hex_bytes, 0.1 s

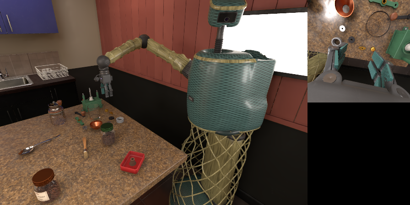R -348 442 1138, -1 100 0, -59 -1 81, 71. Base. Camera 637, 0 41 91, 100 0 0

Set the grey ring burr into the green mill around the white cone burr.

7B96E58398008027F25E2800800800
